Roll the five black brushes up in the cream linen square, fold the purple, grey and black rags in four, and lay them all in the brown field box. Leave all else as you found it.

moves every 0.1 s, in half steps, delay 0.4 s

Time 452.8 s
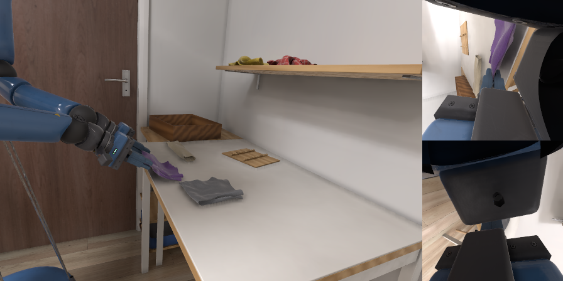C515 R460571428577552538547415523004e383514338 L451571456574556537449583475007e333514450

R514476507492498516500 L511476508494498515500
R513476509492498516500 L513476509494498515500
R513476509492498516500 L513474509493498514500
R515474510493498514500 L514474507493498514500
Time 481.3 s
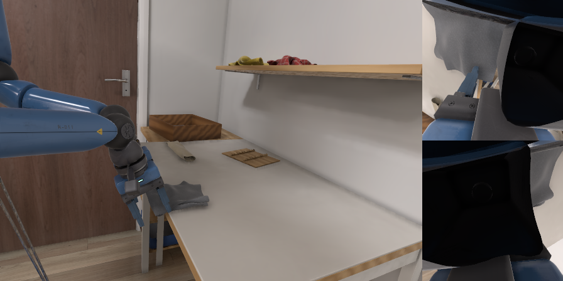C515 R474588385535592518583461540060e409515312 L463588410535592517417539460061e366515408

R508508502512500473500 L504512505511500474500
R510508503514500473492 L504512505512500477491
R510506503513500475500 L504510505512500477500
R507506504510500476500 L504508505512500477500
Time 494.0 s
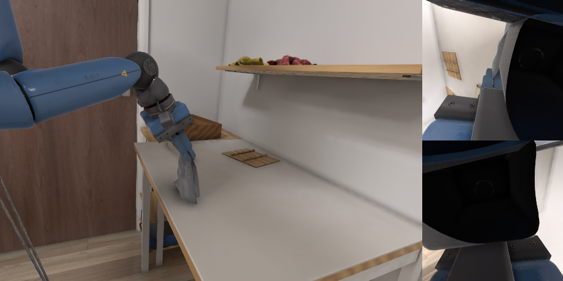C515 R493550396546586523577448537003e415514319 L483550422547585522423552463007e375514408

R507462508496500507500 L508462511496500507500
R504460509497500505500 L505460512497500505500
R502458513497500505500 L502458513497500505500
R501458516497500505500 L500458513497500505500
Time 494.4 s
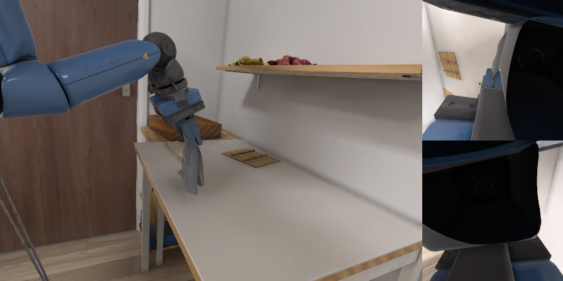C515 R496543398539590519581457539003e423512328 L486543425539590519419543461007e385512409

R499460515497500505500 L500460513
R498464512 L500464513498498504500
R500474509501500503500 L499474511
R499484506 L499482506501500503500
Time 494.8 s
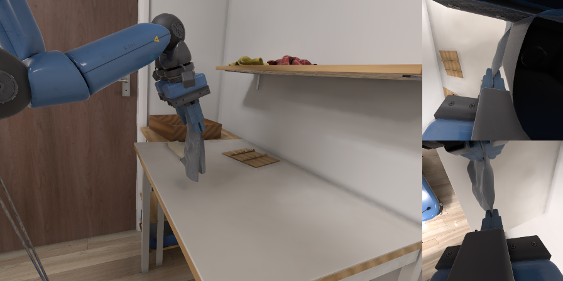C515 R497534401535592517583461540003e428510333 L487534427535592516417538460007e392510411

R499492502499500502500
hold
hold
hold
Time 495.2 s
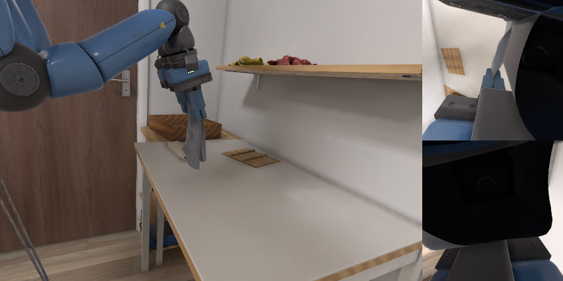C515 R497527403532593516584464541003e431508338 L486527430533593516416536459007e396508412

hold
hold
hold
hold
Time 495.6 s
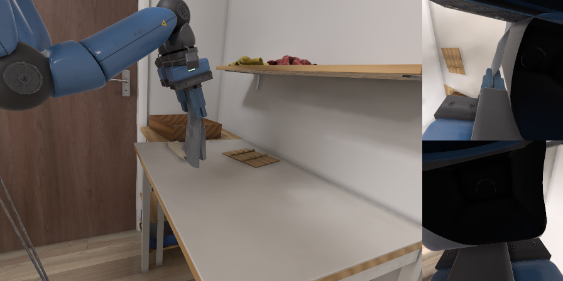C515 R497527403532593516584464541003e432507339 L486527430532593516416536459007e397508412

hold
L500498500
B501502501
B504508502
B508517503
L500502504498500499500 B512524504
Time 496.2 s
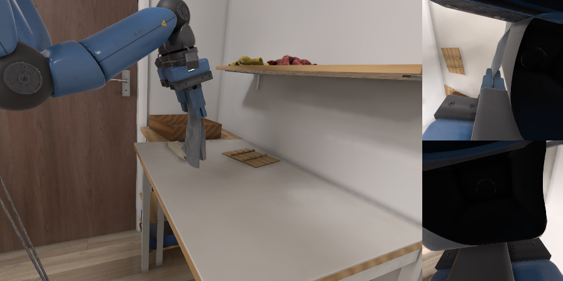C515 R497527403532593516584464541003e432507339 L486527430532593516416536459007e397508412

B515531505
B518537506
B521542508
B523547509
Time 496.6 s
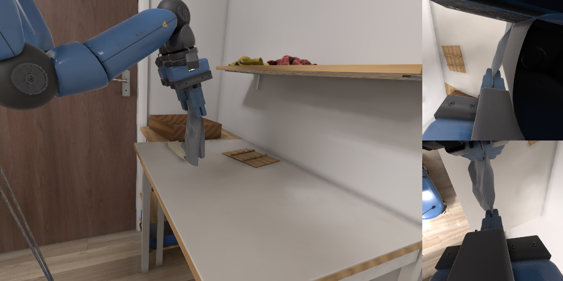C515 R496527407532593517584464541003e432507343 L486526433532593517416536459007e396508416

B525551509
B527555509
L498500503 B528558511
B529561511
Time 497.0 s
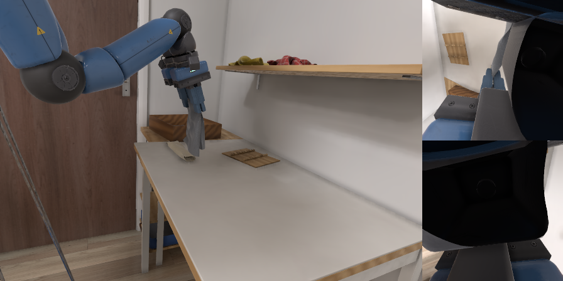C515 R495527431532593517583464543003e432507362 L484527457532593517417536457007e395508434

B530562511
B531563511
B530563512
B530562512
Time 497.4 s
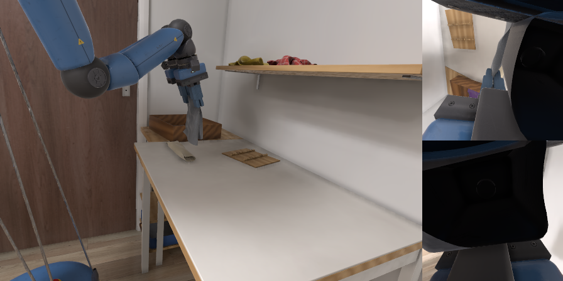C515 R493527463531593518582464546003e432507391 L481527489531593518419536454007e393508462

B529560511
B528558510
B526554510
B525550509
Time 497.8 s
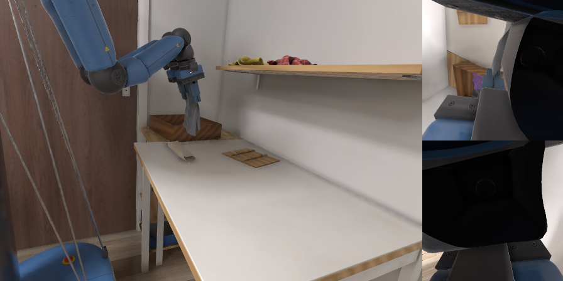C515 R489527498530593519580464548003e430507424 L476527524531593519420536451007e388508494

B523546508
B520541507
B517535507
B514529506
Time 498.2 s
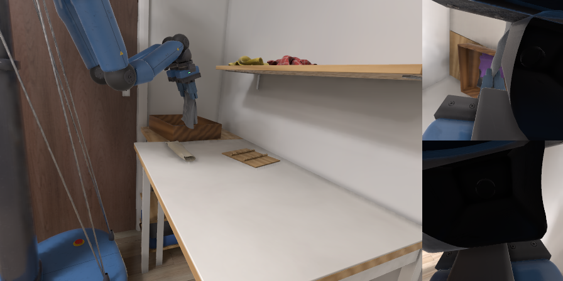C515 R484527530530593519578464551003e428507454 L470527555530593519422536449007e384508523

B511522504
B508515503
B504508502
hold
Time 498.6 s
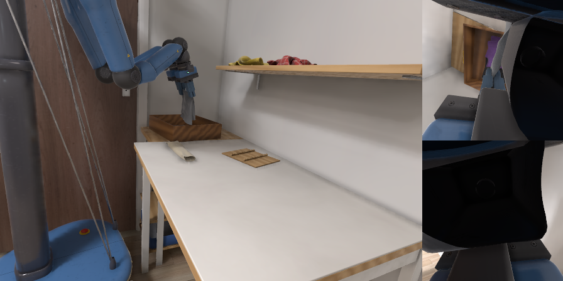C515 R480527552529593520577464553003e426507476 L466527577530593520423536447007e380508544

hold
hold
hold
hold
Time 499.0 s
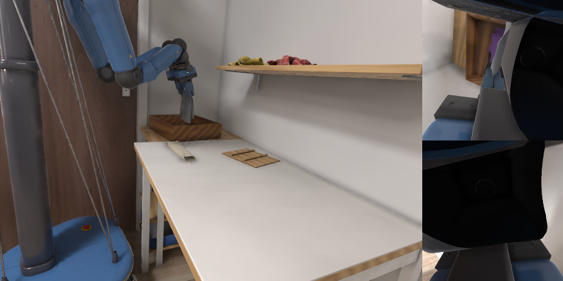C515 R478527560529593520577464553003e425507485 L464527584530593520424536446007e378508552

hold
hold
hold
hold
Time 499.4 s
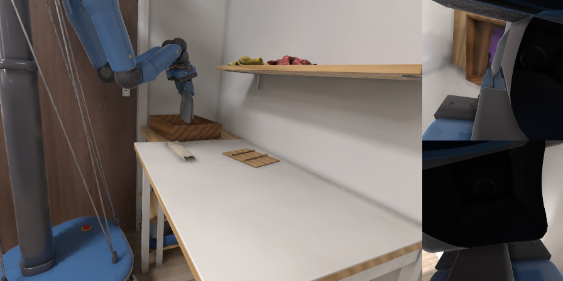C515 R478527558529593521577464553003e425507485 L464527583530593521423536447007e378508552

hold
hold
hold
R501500506 L501500506
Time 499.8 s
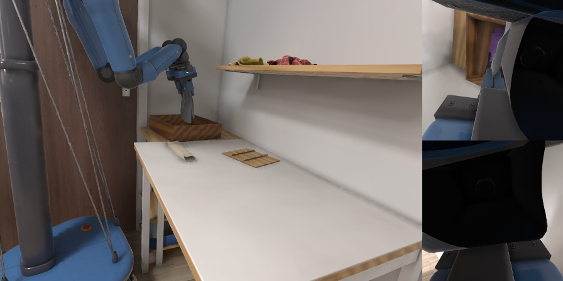C515 R478527559529593521577464553003e425507485 L464527584530593520424536447007e378508552

R502500514 L502500514
R505500524501500498500 L505500524501500498500
R508502533502500497500 L508502533502500497500
R509504542502500497500 L509504542502500497500
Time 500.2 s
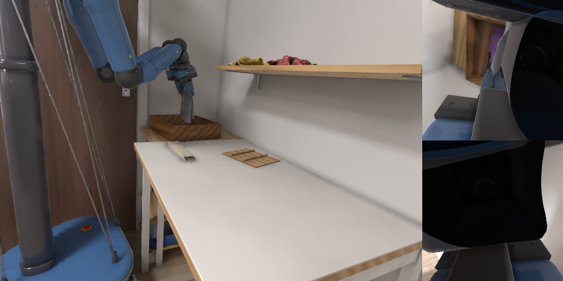C515 R478527559529593521577464553003e425507485 L464527584530593520423536447007e378508552

R511504546502500497500 L511502548502500497500
R511502548 L513502550502500497500
R511504548502500497500 L511504548502500497500
R512504544 L512506544
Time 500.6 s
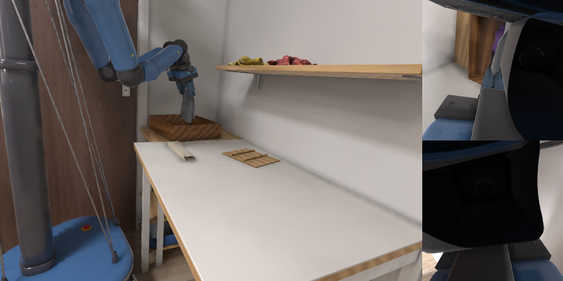C515 R480527565531593521576463553003e426506488 L465527589531593521424537447007e379507554

R512506541502498497500 L512504541502500497500
R511508538 L510506537
R511510536501500498500 L511510536
R513510537502500497500 L513512537502500497500
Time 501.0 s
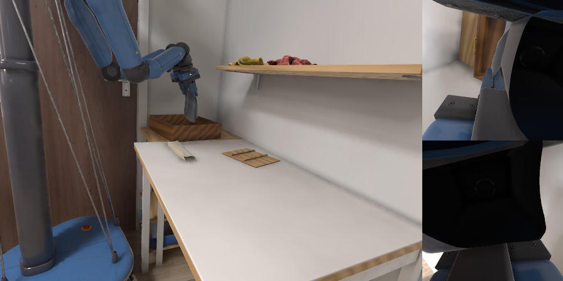C515 R482529576533592522576461552003e428502495 L468528600533592523425540448007e381506558

R514514538 L514516538
R513518537501500498500 L514518538
R512520534501500498500 L514518535501498498500
R512520531 L512520531502500497500
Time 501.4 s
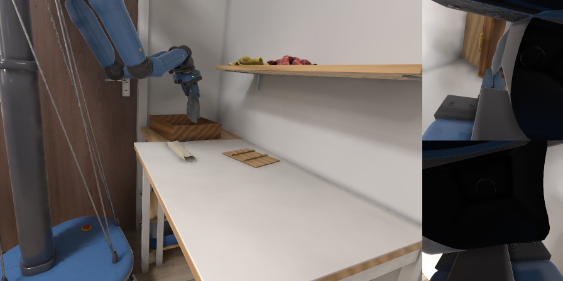C515 R485531584534591523575459552003e430498501 L471530609534591524425541448007e383504561

R510520527501500498500 L510520527
R507520520 L507520520
R506520515 L505520514
R506520509 L504520508
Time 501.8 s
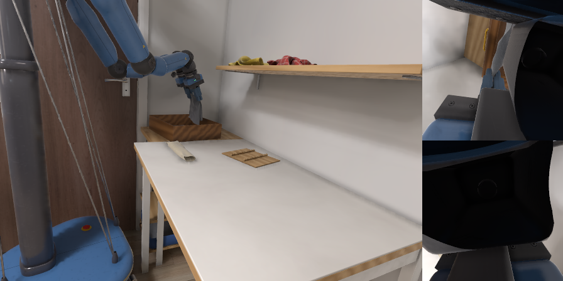C515 R488535592535590524574457552003e432494506 L474535617535590525426543448007e385502565

R504522505 L504520508
R502524504 L504522505
R502522504 L502524504
R502522504 L502522504
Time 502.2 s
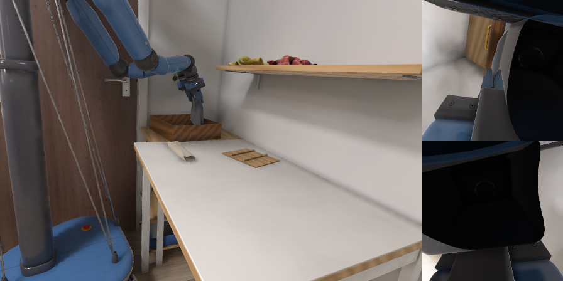C515 R490540597536590524574457552003e434490510 L476540621536590525426544449007e386501567

R502520504 L502520504
R500518503 L500518503
R500516500 L500516500
R495512496 L495512496
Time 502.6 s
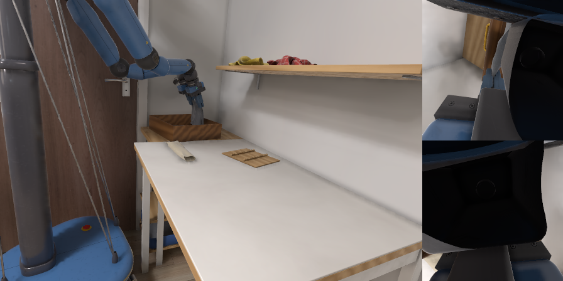C515 R491545598536590524574457552003e434488511 L476545622536590525426544449007e387501567

R492508494 L492510494
R489508492499500502500 L487508490499500502500
R486508489 L484506488498500503500
R483506490499500504500 L483506490498500503500
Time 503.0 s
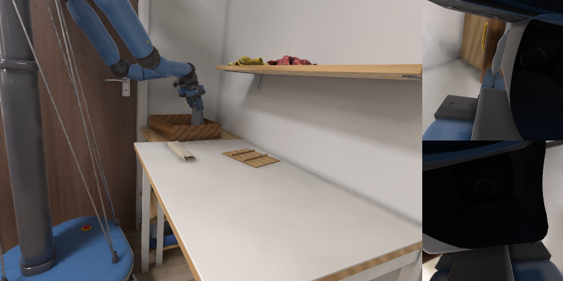C515 R491549598536590525574457552003e435487512 L477549623536590525426544449007e387501568

R481508488 L483508490498500503500
R484510488498500503500 L486510489498500503500
R486510489498500503500 L486510489498500503500
R484512491498500503500 L486512489498500503500
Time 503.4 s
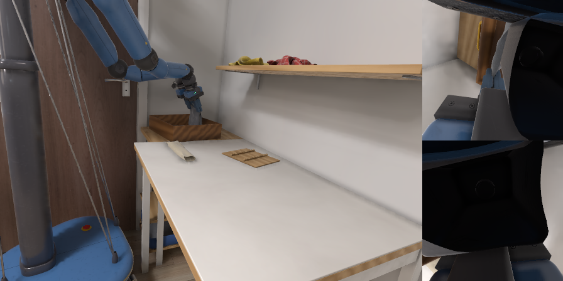C515 R488551596535591524574458552003e433489511 L474551621535591524426542448007e385502566

R484512491496500505500 L483514490498500503500
R486512489496500505500 L483512490498500503500
R484512488498500503500 L486512489496500505500
R483514490498500503500 L486514489496500505500
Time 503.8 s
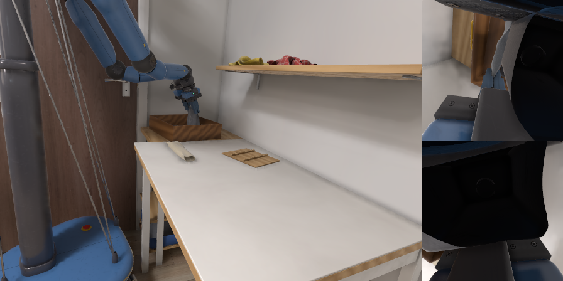C515 R485553594532592523576460552003e432492509 L470553619533592522425540448007e383503565

R483514490496500505500 L484516488498500503500
R484516488496498505500 L483516490498500503500
R484516488496498505500 L483514490498500503500
R484516488498500503500 L483516490496500505500
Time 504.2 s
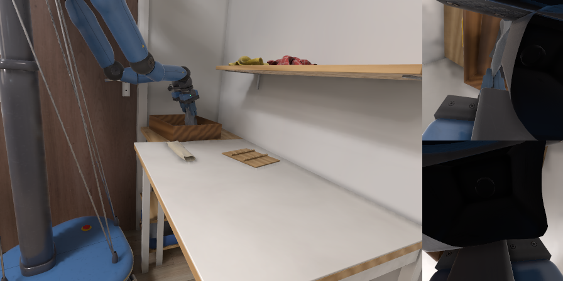C515 R481556592530593521577464553003e431493507 L467556616530593520423536447007e381505564

R484518488498502503500 L484518488496500505500
R484518488496500505500 L484520488499500504500
R483518490 L484520488499500504500
R483518490498500503500 L484518488498500503500
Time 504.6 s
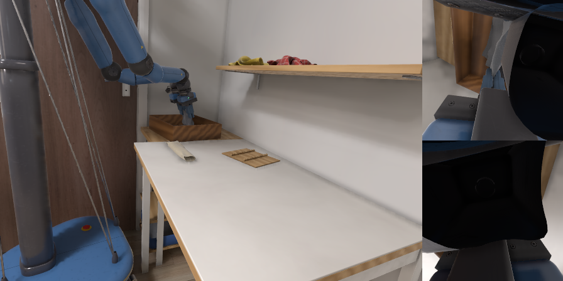C515 R478560589526595519577468554003e430495506 L463560614527594518422533446007e379506563

R484518488498500503500 L484518488496500505500
R484518488498500506500 L483516490
R483518490498500506500 L484516491498500503500
R486518489498500503500 L486518489498500503500
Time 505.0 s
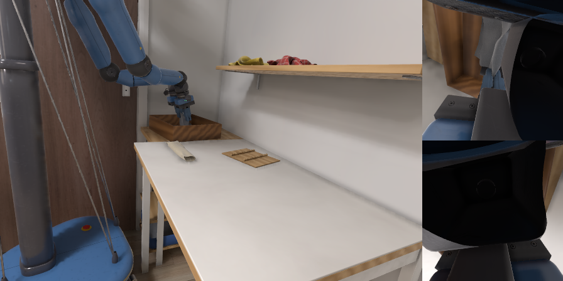C515 R474564587524596517578471555003e428496505 L460564612524596517421530446007e377507561

R484518488498500503500 L484518488498500503500
R483516490498500503500 L483516490498500503500
R484514491498500503500 L484514491498498503500
R486512492498500503500 L486514489498498503500
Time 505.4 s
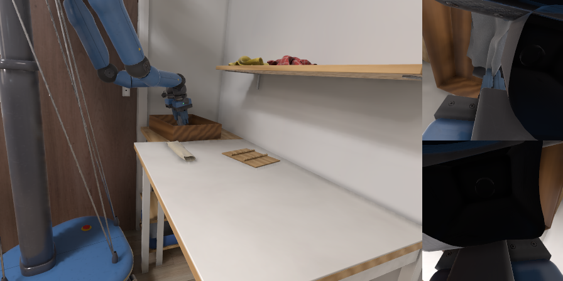C515 R471568584521597515579474555003e427497503 L456568609521596515421526445007e375508560

R487510490 L486512489498500503500
R486510489499500502500 L487510490
R486510489499500502500 L487508490
R487508490499500502500 L487508490499500502500
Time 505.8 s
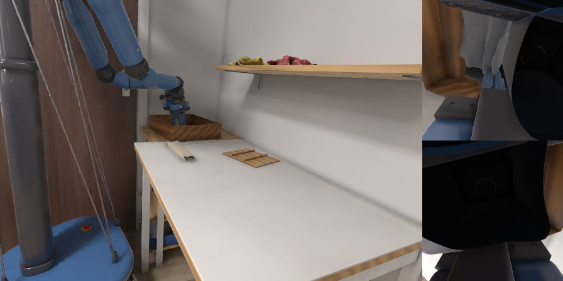C515 R467572582519597513580477555003e426498502 L453572607519597514420523444007e373509559

R487506490 L486506492
R489504494499500502500 L489506494
R492504497 L494504495
hold
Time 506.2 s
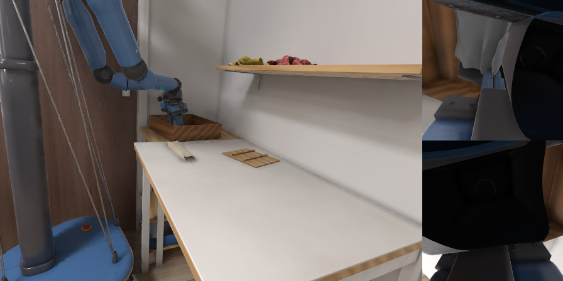C515 R464574580518598513580478556003e425500500 L450574605518598513420522444007e371510558

hold
hold
hold
R500498500
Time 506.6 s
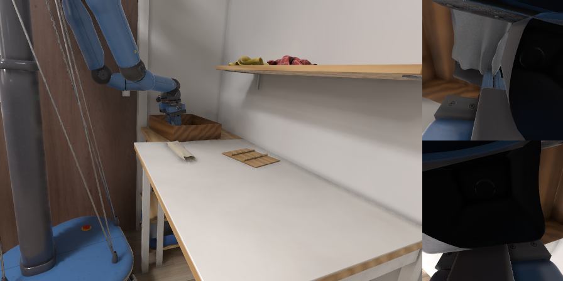C515 R462575579517598512581479556003e424501499 L448575604517598512420521444007e369510557

R502498501 L499498502
hold
hold
L500500500
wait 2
R497500500499500502500 L498500499499500502500
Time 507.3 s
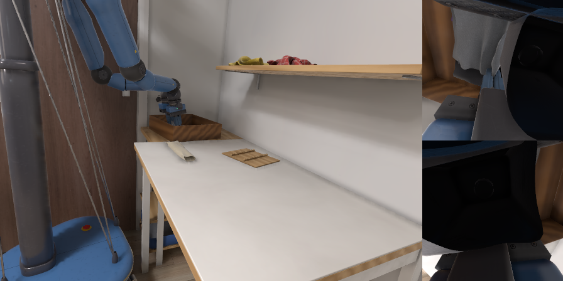C515 R463575579517598512581479556003e424501499 L448575604517598512420521444007e369510557

R496500499498500503500 L497500498498500503500
R495498496496500505500 L495500496496500505500
R494500495495500506500 L494500495495500506500
R494500495497500508500 L494500495495500506500
R494500495498500506514 L495498496496500505511
R495498496 L497498498
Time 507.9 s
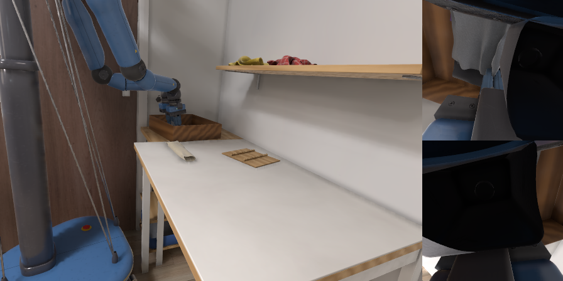C515 R462575579515598511581481556003e424500500 L448575604516598511420519444007e369510557

L498498499
R498498499 L497498500
R498496499 L497496500
L498496499
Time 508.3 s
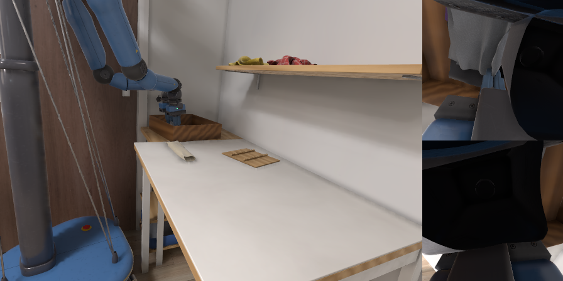C515 R461575578511599509582486556003e425500501 L447575603512599508419514443007e371510558

R498496499500500500510 L498496499500500500510
R498496499 L497496498
R498494499 L497496498
R497494498 L498494499
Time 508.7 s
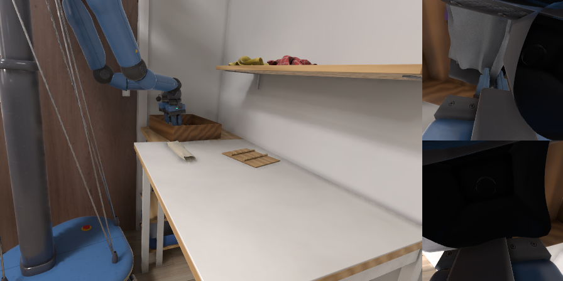C515 R460574578511599509582486556017e425500500 L446575603512599508419514443018e370510558

R497494498500500497500 L498494499501500498500
R497494498 L497494498
R497492498501500498500 L495492496501500498500
R495492496 L495490496
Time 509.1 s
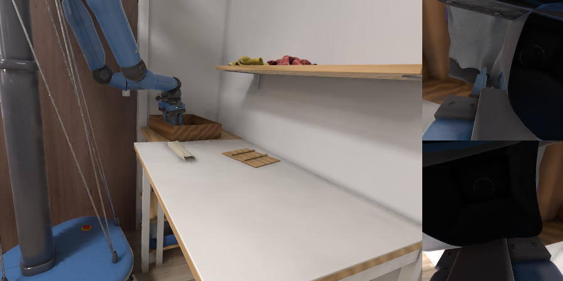C515 R460573578511599509582486556027e424500500 L446574602512599508419514443028e370510557

R494492495501500498500 L494492495501500498500
R490492493 L490494493
R489492492501500498500 L489492492
R488490493 L489490492501500498500
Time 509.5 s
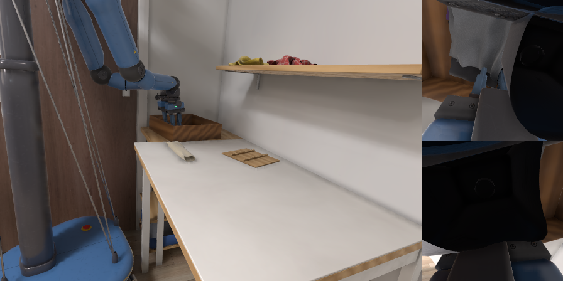C515 R459572577512599509581485556027e423501498 L445572602513599509419516443028e369510557

R489490492501500498507 L490488493501500498507
R490486493 L490486493501500498500
R494480495501500498500 L492480494502500497500
R494472495502500497500 L494474495
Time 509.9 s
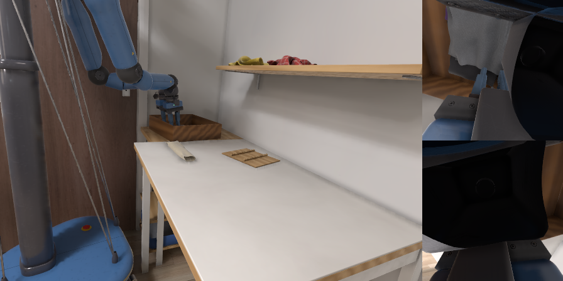C515 R457570576514599510581483556027e422503496 L443570601514599509419517443028e366511555

R495470494502500497500 L495470494501500498500
R495468494 L496466495502500497500
R496468495501500498515 L496468495501500498522
R496468495 L498468493
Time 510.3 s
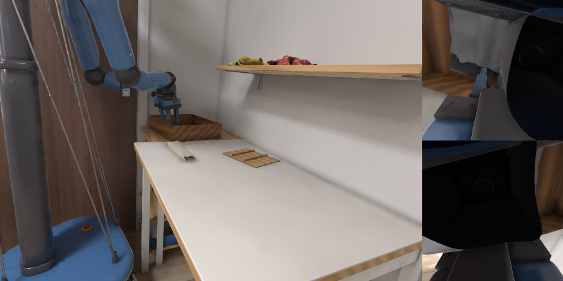C515 R456567575515598511581482556034e420505493 L441567599516598511420519444028e363512553

R498468493 L498468493
R499466492 L497466490
R500466490 L498466489
R500468490 L500468490
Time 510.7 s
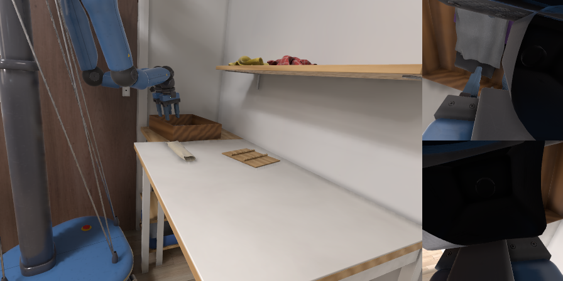C515 R454559573517598512581479555049e419506491 L440560598517598512420521444050e361513552

R499470492 L500470493
R499478494 L501478496
R501486496 L501486496
L500494497
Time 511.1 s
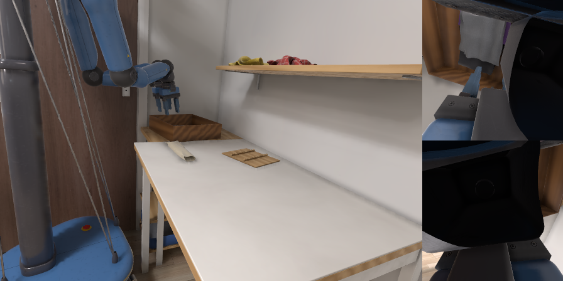C515 R454552571517598512581479555049e418507489 L440552596517598512420521444050e361513552

hold
hold
R503498492500500500520 L503498492500502500520
R508498483 L508498483
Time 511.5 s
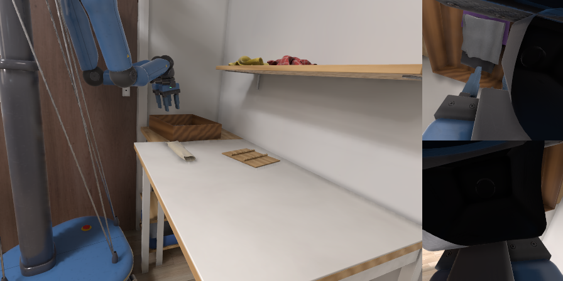C515 R454548570517598512581479555049e418507489 L440548595517598512420521444050e362513552

R513498470499502502500 L513496470499502502500
R517498458498504503500 L518496456498504503500
R522496447496504505500 L523496445498506503500
R524498438495504504500 L525496439498504506500
R527498433495506504500 L526496435498504506500
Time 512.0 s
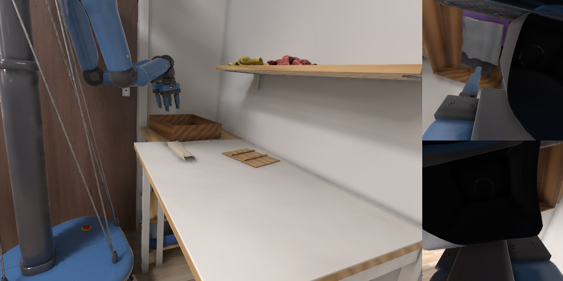C515 R455548568517598512581479555049e418507488 L441548593517598512419521445050e362513552

R527498430496506505500 L526496432496506505500
R526498432496506505500 L526496432495506504500
R525498433496506505510 L525498433496506505510
R525500433496504505500 L525502433496506505500
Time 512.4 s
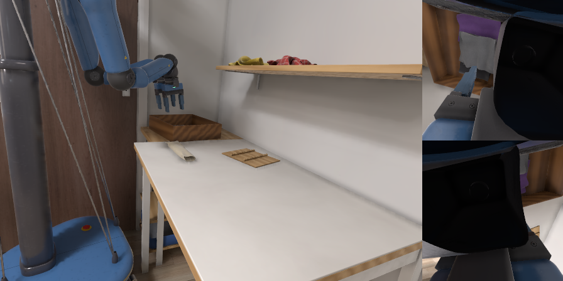C515 R459547557514599509583483553069e419509481 L445547582514599510417517447070e365512550

R524504431496504505500 L526504432496504505500
R523508425496504505500 L528508426496504505500
R525512419496504505500 L530510420496504505500
R525514416496504505500 L528514419496504505500
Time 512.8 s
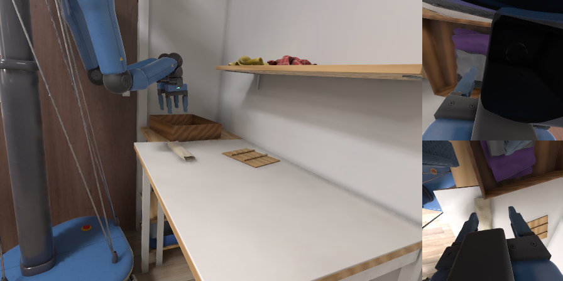C515 R465547542511599506586488550069e418512474 L451547567511599507414513450070e370511548

R524516418496504505500 L528516421496504505500
R520518426496502505500 L525518426496504505500
R519520434496502505500 L521518436496502505500
R515520449496504502500 L517518450498502503500
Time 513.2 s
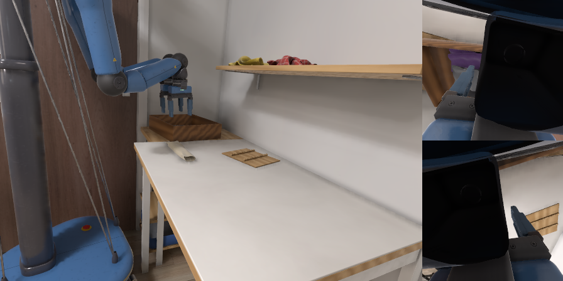C515 R471548526507600504588492548079e416513466 L457549551507600504412508453080e376509544

R510520463496504502500 L513518465496502502500
R505522476 L508522476496502502500
R504524485499500502500 L504526485499502502500
R503528490499500502500 L502528491
